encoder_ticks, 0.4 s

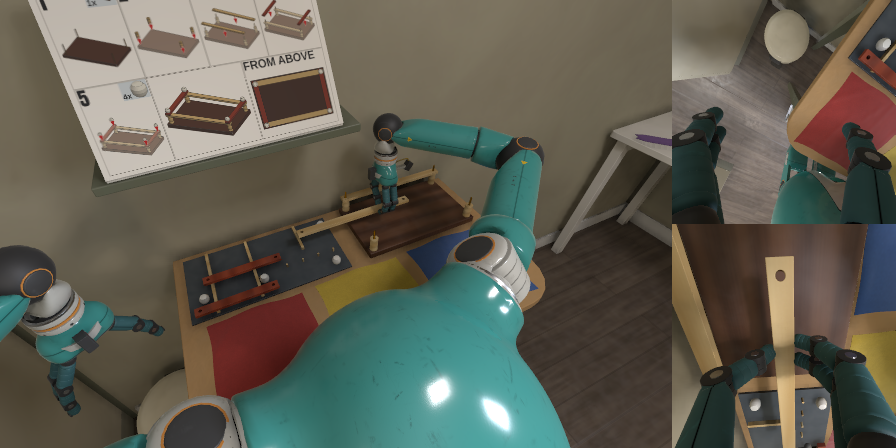R joints 84 89 -49 105 -82 93 48, 479 -350 83, -4 4 -100, -99 16 4, 16, tips 0 -17 145, 12 17 146, -12 16 146. L joints 104 114 -55 134 -62 94 -20, 332 330 184, 0 -1 -100, 34 -94 1, 126, tips 0 75 145, 12 -74 147, -12 -74 147. Torso joints 380. Base. Camera -74 147 719, 61 -38 -69, -55 -84 -3
3000,3058,1489,3247,1120,3107,2595,16,0,-17,145,12,17,146,-12,16,146,3233,3346,1424,3576,1347,3113,1816,126,0,75,145,12,-74,147,-12,-74,147,380,0,0,2048

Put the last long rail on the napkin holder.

2960,3150,1508,3214,1162,3097,2483,1,0,5,135,12,-1,139,-12,-1,139,3233,3346,1424,3576,1346,3113,1817,126,0,75,145,12,-74,147,-12,-74,147,380,0,0,2048
